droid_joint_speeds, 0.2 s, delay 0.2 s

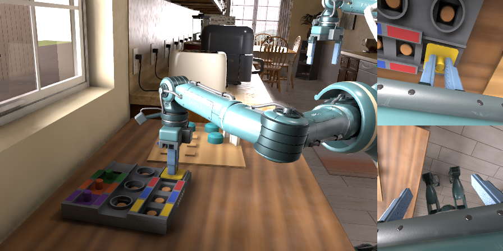R joints 146 12 -116 75 -35 97 -127, 414 -47 298, 0 0 -100, 0 -100 0, 110. L joints 81 117 -75 102 95 -96 40, 210 610 50, 0 0 -100, 82 -57 0, 17. Torso joints 246. Base. Camera -530 900 416, 87 -39 -30, -39 -92 4

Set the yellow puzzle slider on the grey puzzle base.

[0.00, 0.00, 0.00, 0.00, 0.00, 0.00, 0.00, 0.00, 0.00, 0.00, 0.00, 0.00, 0.00, 0.00, -0.01, 0.71, 0.000, 0.000, 0.000, 0.00]
